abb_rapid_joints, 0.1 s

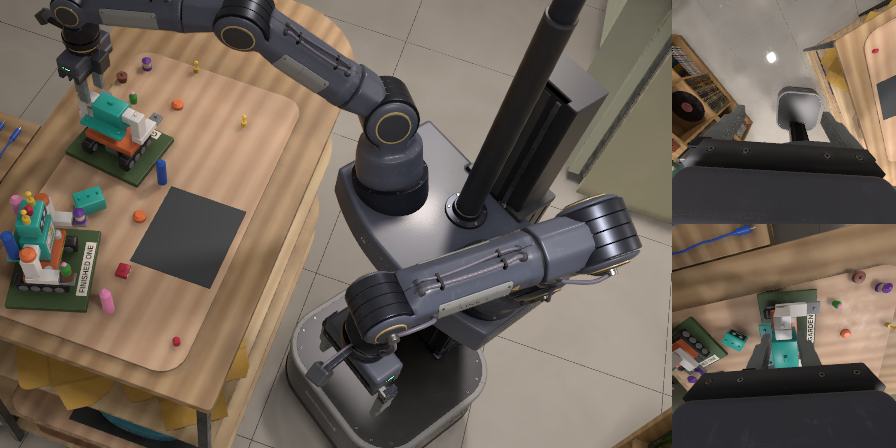R joints 28 45 -31 44 8 80 14, 480 -618 1033, 0 1 -100, -88 -47 0, 36. L joints -13 20 0 79 -20 86 16, 475 198 1190, 0 0 -100, 0 -100 0, 110. Torso joints 579. Base. Camera 860 433 2237, -42 -36 -83, -79 60 13
T_ROB_R: MoveAbsJ [28.1,45.2,-30.6,44.1,8.4,79.7,13.5], vmax, fine, tool0;
T_ROB_R: g_MoveTo 36.4;
T_ROB_L: MoveAbsJ [-13.4,20.2,0.3,79.2,-19.6,85.8,16.0], vmax, fine, tool0;
T_ROB_L: g_MoveTo 110.0;
Set_torso [578.6];
Set_base [0.0,0.0,0.0];

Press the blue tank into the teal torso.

T_ROB_R: MoveAbsJ [21.9,36.9,-31.3,56.0,5.0,75.3,11.2], vmax, fine, tool0;
T_ROB_L: MoveAbsJ [-13.4,20.1,0.3,79.3,-19.6,85.8,16.0], vmax, fine, tool0;
Set_base [0.1,-0.1,0.0];
